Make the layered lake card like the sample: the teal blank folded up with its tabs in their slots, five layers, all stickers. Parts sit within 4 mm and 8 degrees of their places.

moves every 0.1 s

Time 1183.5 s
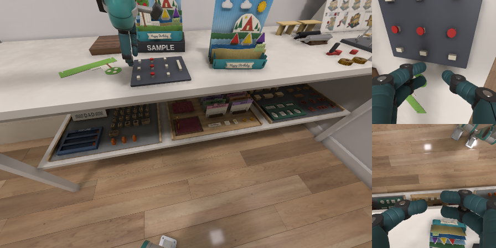C550 R571487296500600501402500481016t500482629i512516631m488516631e615437235 L457537348478594525510527404023t500520645i512481647m488481647e399470308 E518550

L521496503483525492500
L520496503484524491500
L518496502486521492500
L515498501490517493500
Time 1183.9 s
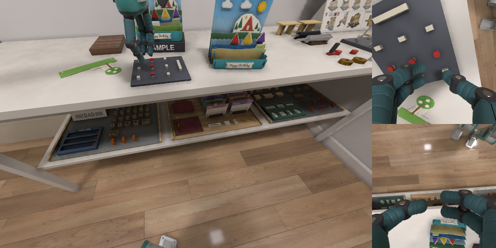C550 R571487296500600501402500481016t500482629i512516631m488516631e615437235 L466536348495600505478504403023t500520645i512481647m488481647e402470310 E518550

L509499501495510495500e504498502
hold
L499500500500501500500
hold
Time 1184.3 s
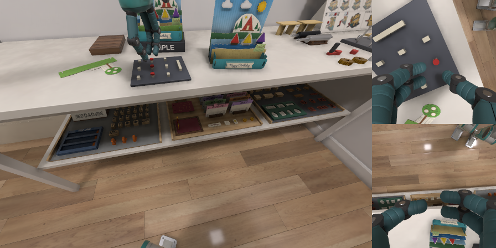C550 R571487296500600501402500481016t500482629i512516631m488516631e615437235 L469535348500600501469501405023t500520645i512481647m488481647e403469310 E518550

hold
L498510500
L496520499
L496526498499501500500
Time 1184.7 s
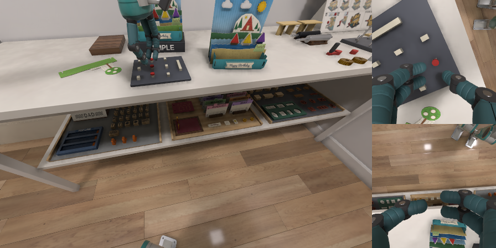C550 R571487296500600501402500481016t500482629i512516631m488516631e615437235 L468540348500600501469500405023t500520645i512481647m488481647e403471310 E518550

L498524499
L499520500
L500514500
L500508500
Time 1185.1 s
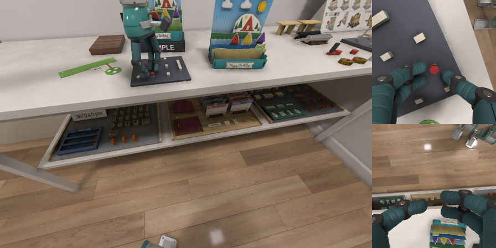C550 R571487296500600501402500481016t500482629i512516631m488516631e615437235 L467548348500600500468500405023t500520645i512481647m488481647e404476309 E518550

hold
hold
Lt500496500i500505500m500505500
Lt500495500
Lt500495500i500506500m500505500
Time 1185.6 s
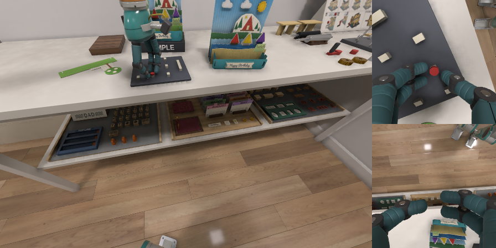C550 R571487296500600501402500481016t500482629i512516631m488516631e615437235 L467549348500600500468500405017t500518645i512484647m488484647e404476309 E518550

Lt500495500i500506500m500506500
Lt500495500i500506500m500505500
Lt500495500i500503500m500506500
Lt500500501i500500499m500506500
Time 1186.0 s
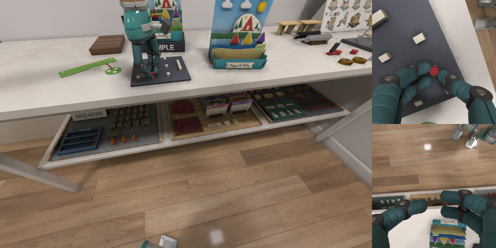C550 R571487296500600501402500481016t500482629i512516631m488516631e615437235 L467549348500600500468500405007t500513646i512488648m488490647e404476309 E518550

Lt500501500m500506500
Lt500497499i500504499m500501499
Lt500493497i500507498m500502498
Lt500492497i500508498m500502498
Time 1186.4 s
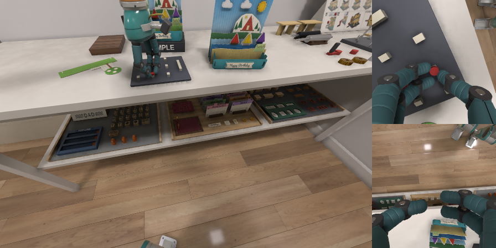C550 R571487296500600501402500481016t500482629i512516631m488516631e615437235 L467549348500600500468500405004t500512646i512488647m488494646e404476309 E518550

hold
L500499500i500508497
L500497500i500509497
L500493500t500495498
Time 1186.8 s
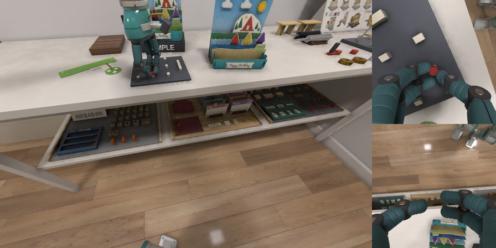C550 R571487296500600501402500481016t500482629i512516631m488516631e615437235 L467548348500600500468500405002t500511645i512487647m488496645e404476309 E518550

L500488500
L500484500
L500479500
L500477500
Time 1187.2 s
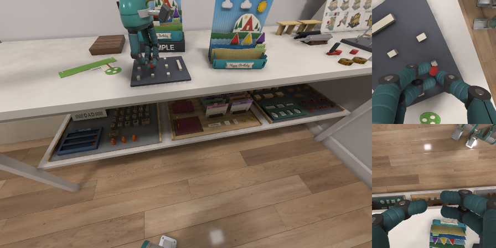C550 R571487296500600501402500481016t500482629i512516631m488516631e615437235 L467542348500600500468500405002t500511645i512488647m488496645e403472309 E518550

L500485500
hold
hold
L500500500
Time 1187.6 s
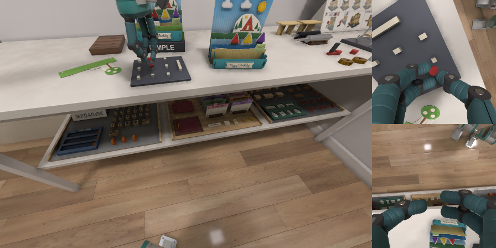C550 R571487296500600501402500481016t500482629i512516631m488516631e615437235 L467538348500600500468500405002t500511645i512488647m488496645e402471310 E518550

L499500501500498500500
L493501503500488500500
L486503506500477500500
L481503508500469500500e489498496
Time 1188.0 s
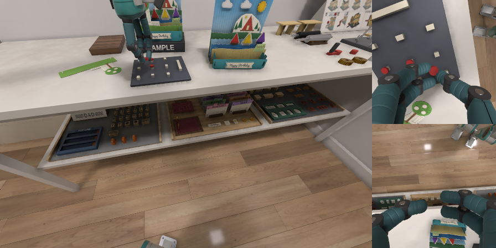C550 R571487296500600501402500481016t500482629i512516631m488516631e615437235 L463538350500600500491500400002t500511645i512488647m488496645e401471309 E518550

L479503508500466500500e489497495
L478503508500465500500e489498495
L479503509500465500500
L479505508500465500500
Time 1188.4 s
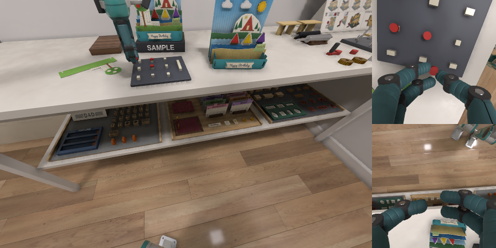C550 R571487296500600501402500481016t500482629i512516631m488516631e615437235 L454540353500600500543500410002t500511645i512488647m488496645e396470307 E518550

L479503509500465500500t500496499i500510496
L478503509500465500500
L478504508500465500500
L479503508500465500500
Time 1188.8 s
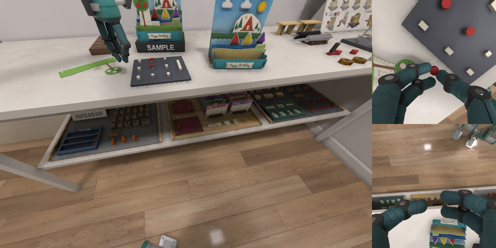C550 R571487296500600501402500481016t500482629i512516631m488516631e615437235 L444542357500600500583500444003t500512646i512489647m488496645e392471304 E518550

L479504509500465500500
L479503509500465500500e494497496
L479503508500466500500
L482502507500470500500
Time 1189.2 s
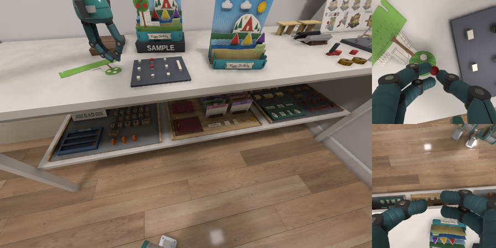C550 R571487296500600501402500481016t500482629i512516631m488516631e615437235 L435543361500600500600500493003t500512646i512489647m488496645e389471302 E518550

L485504505500476500500
L492501504500486500500
L497500502
hold
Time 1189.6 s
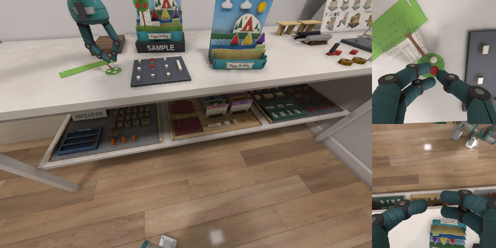C550 R571487296500600501402500481016t500482629i512516631m488516631e615437235 L432544362500600500599500511003t500512646i512489647m488496645e388471302 E518550

hold
L499509500501501501500
L498518501
L499519501
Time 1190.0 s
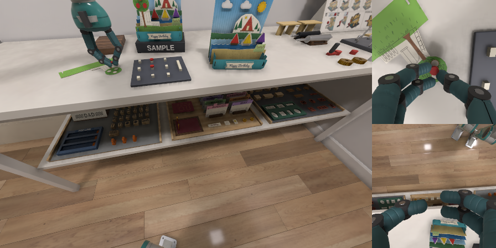C550 R571487296500600501402500481016t500482629i512516631m488516631e615437235 L431549362499600500600501510003t500512646i512489647m488496645e389473302 E518550

L500513501t500496498i500507497
L500506500t500499499i500502499
L499502500t500501500i500499500m500499500
Lt500502500i500498500m500497500
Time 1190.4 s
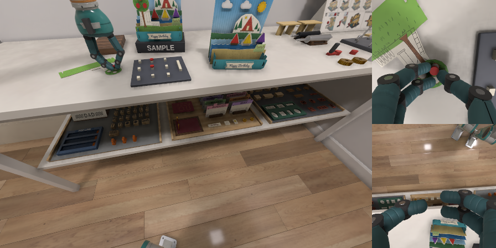C550 R571487296500600501402500481016t500482629i512516631m488516631e615437235 L431551363500600500600500510005t500513646i512487647m488495645e389475302 E518550

Lt500503500i500497500m500496500
Lt500504500i500496500m500495500
Lt500504500i500496500m500492501
Li500498500m500492502
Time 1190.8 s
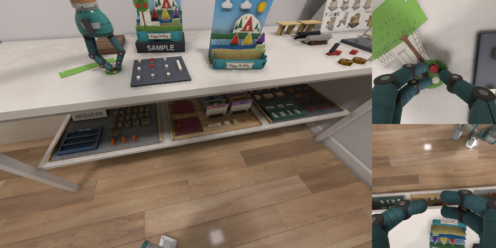C550 R571487296500600501402500481016t500482629i512516631m488516631e615437235 L431551362500600500600500510014t500517646i512483647m488489645e389475302 E518550

Li500500499
hold
L500499500m500498500
L500494500
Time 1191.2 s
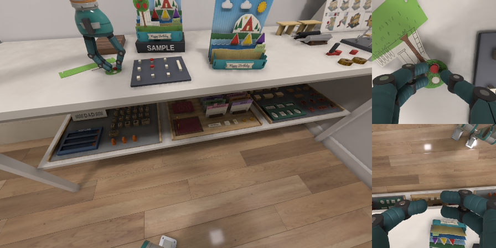C550 R571487296500600501402500481016t500482629i512516631m488516631e615437235 L431551362499600500600501510017t500518646i512484646m488484647e389475302 E518550

L500489500
L500492500
hold
hold
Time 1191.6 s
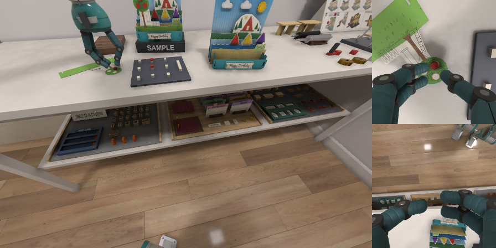C550 R571487296500600501402500481016t500482629i512516631m488516631e615437235 L431548362499600500600500510017t500518646i512484646m488484646e389473302 E518550

L492501503
L485502506
L488504504
L496506501
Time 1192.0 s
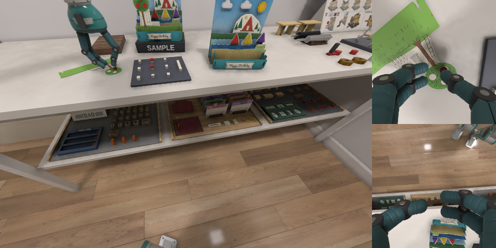C550 R571487296500600501402500481016t500482629i512516631m488516631e615437235 L427549364500600500600500510017t500518646i512484646m488484646e388474301 E518550

L500506500
L501505500
L500504500
L499503500
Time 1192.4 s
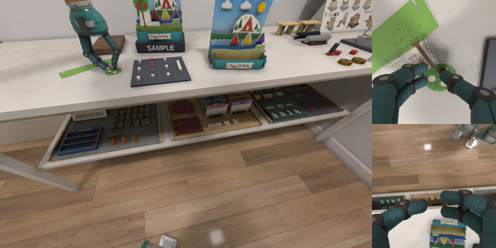C550 R571487296500600501402500481016t500482629i512516631m488516631e615437235 L427550364500600501600500509016t500517645i512484646m488484646e388475301 E518550

L499499500
L499494500
L500487500
L500482500
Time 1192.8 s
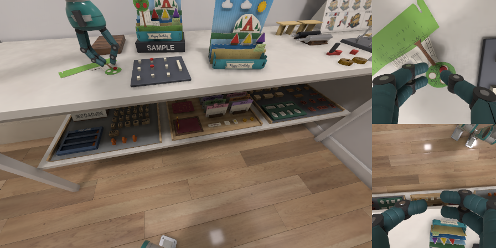C550 R571487296500600501402500481016t500482629i512516631m488516631e615437235 L427547364500600501600500510017t500518646i512484646m488484646e388473301 E518550

L500488500
L500496500
hold
hold
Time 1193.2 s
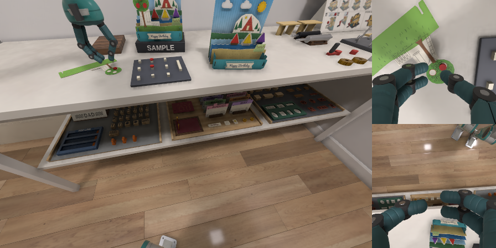C550 R571487296500600501402500481016t500482629i512516631m488516631e615437235 L427545364500600500600500510017t500518646i512484646m488484646e387472301 E518550

L516495505500499500500t500503500i500497500m500497500e511497508
L533490511500498500500
L543489515500497500500i500497500m500497500
L546490516500496500500
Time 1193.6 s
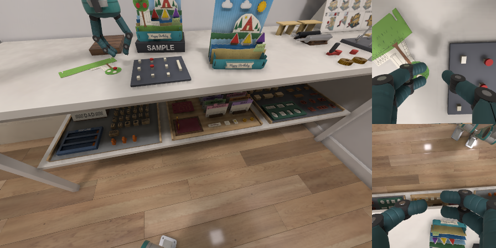C550 R571487296500600501402500481016t500482629i512516631m488516631e615437235 L441540369500600500599500513023t500521646i512481646m488481646e396472306 E518550

L548489516500496500500
L547489515500496500500
L541491513500497499500
L532493511500498499500
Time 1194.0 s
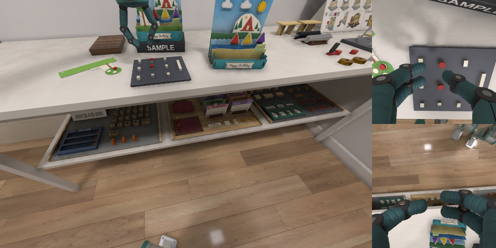C550 R571487296500600501402500481016t500482629i512516631m488516631e615437235 L461536375500600500598500518023t500521646i512480646m488480646e414472313 E518550

L518496507500498500500
hold
hold
hold
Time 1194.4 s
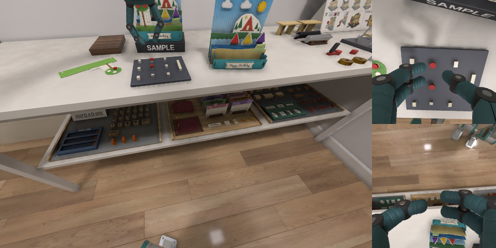C550 R571487296500600501402500481016t500482629i512516631m488516631e615437235 L463535376500600500598500520024t500521646i512480646m488480646e420472314 E518550

hold
hold
L500511500
L499521500
L499526499
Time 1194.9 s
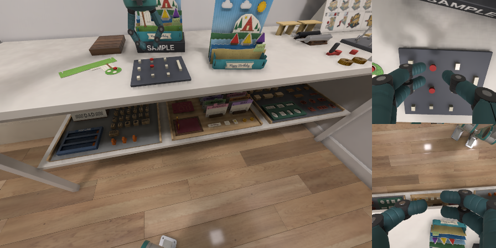C550 R571487296500600501402500481016t500482629i512516631m488516631e615437235 L463540376500600500598500520024t500521646i512480646m488480646e421474314 E518550

L499524500
L499520500
L500513500501500500500
L500506500
